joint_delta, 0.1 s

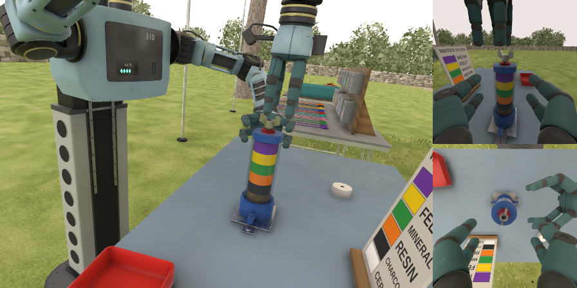R joints 117 6 -113 56 -57 90 121, 558 -44 245, 0 0 -100, -23 97 0, 91, tips 18 -53 131, 19 53 131, -19 54 131, -19 -54 131. L joints 78 54 -106 106 -134 -25 -63, 513 21 164, 37 -93 0, -93 -37 0, 76, tips 19 46 131, 19 -46 131, -19 -46 131, -19 46 131. Torso joints 626. Base. Camera 707 -521 320, -48 81 -32, 84 54 9

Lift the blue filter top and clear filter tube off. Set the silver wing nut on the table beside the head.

R513521489551508481613480t500511500i500488500m500489500r500511500 L500500500500500500500499t500500500i500500500m500500500r500500500 B500500500
